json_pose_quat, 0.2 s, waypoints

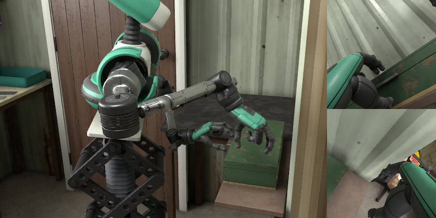R 425 -343 971, 0 0 -100, 93 -38 0, 69, tips 15 5 125, 24 89 126, 7 89 126, -10 40 66, -21 39 59. L 395 -27 843, 87 -30 -38, -36 13 -92, 60, tips 15 -10 125, 24 -85 125, 6 -85 125, -9 -40 66, -21 -39 59. Base. Camera 188 -1410 1487, -2 94 -34, 100 1 -3
{"right": {"position": [0.425, -0.343, 0.971], "rotation": [0.002, -0.830, -0.558, -0.001], "gripper": 0.069, "thumb": [0.015, 0.005, 0.125], "index": [0.024, 0.089, 0.126], "middle": [0.007, 0.089, 0.126], "ring": [-0.010, 0.040, 0.066], "little": [-0.021, 0.039, 0.059]}, "left": {"position": [0.395, -0.027, 0.843], "rotation": [0.321, -0.482, 0.678, -0.452], "gripper": 0.060, "thumb": [0.015, -0.010, 0.125], "index": [0.024, -0.085, 0.125], "middle": [0.006, -0.085, 0.125], "ring": [-0.009, -0.040, 0.066], "little": [-0.021, -0.039, 0.059]}, "base": [0.000, 0.000, 0.000]}

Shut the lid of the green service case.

{"right": {"position": [0.425, -0.343, 0.973], "gripper": 0.096, "thumb": [0.015, -0.010, 0.124], "index": [0.024, 0.103, 0.125], "middle": [0.007, 0.105, 0.125]}, "left": {"position": [0.387, -0.025, 0.845], "rotation": [0.319, -0.483, 0.679, -0.451], "gripper": 0.089, "thumb": [0.015, 0.007, 0.125], "index": [0.024, -0.100, 0.126], "middle": [0.006, -0.102, 0.125], "little": [-0.021, -0.038, 0.059]}}
